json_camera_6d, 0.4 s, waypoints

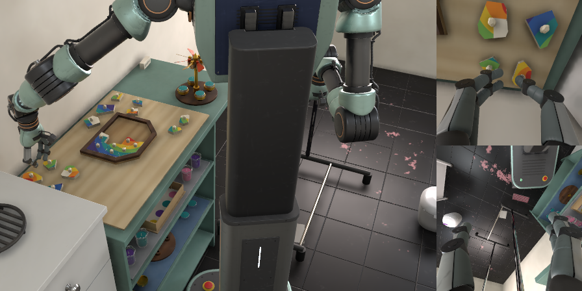R 314 -87 1674, -1 78 63, -99 6 -9, 126, tips 0 -75 146, 12 74 147, -12 74 147. L -586 47 1644, -5 73 68, -33 63 -70, 19, tips 0 19 145, 12 -18 147, -12 -17 147. Base. Camera 1955, 1 -78 -63
{"right": {"position": [0.314, -0.087, 1.674], "rotation": [0.103, 0.628, -0.772, -0.995, 0.058, -0.085], "gripper": 0.126, "thumb": [0.000, -0.075, 0.146], "index": [0.012, 0.074, 0.147], "middle": [-0.012, 0.074, 0.147]}, "left": {"position": [-0.586, 0.047, 1.644], "rotation": [0.942, 0.262, -0.210, -0.331, 0.628, -0.704], "gripper": 0.019, "thumb": [0.000, 0.019, 0.145], "index": [0.012, -0.018, 0.147], "middle": [-0.012, -0.017, 0.147]}, "base": [0.000, 0.000, 0.000]}

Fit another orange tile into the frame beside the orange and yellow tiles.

{"right": {"position": [0.315, -0.087, 1.675], "rotation": [0.103, 0.628, -0.772, -0.995, 0.057, -0.086], "gripper": 0.126, "thumb": [0.000, -0.075, 0.146], "index": [0.012, 0.074, 0.147], "middle": [-0.012, 0.074, 0.147]}, "left": {"position": [-0.621, 0.071, 1.636], "rotation": [0.982, 0.173, -0.074, -0.171, 0.653, -0.738], "gripper": 0.019, "thumb": [0.000, 0.019, 0.145], "index": [0.012, -0.018, 0.147], "middle": [-0.012, -0.017, 0.147]}, "base": [0.000, 0.000, 0.000]}
